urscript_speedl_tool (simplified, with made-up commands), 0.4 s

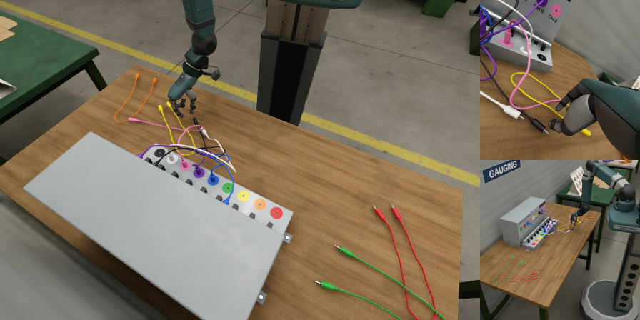R -193 579 582, 5 100 -9, -89 0 -46, 10, tips 15 29 124, 15 64 125, 6 44 75. Camera 1447, -1 83 55, 100 1 0

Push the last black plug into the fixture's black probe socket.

speedl(in_tool([0.015, -0.042, 0.064, 0.01, 0.00, -0.05]), a=5)
rq_move(227)
set_thumb([0.000, 0.000, 0.000])
set_index([0.000, 0.000, 0.000])
set_middle([0.000, 0.000, 0.000])
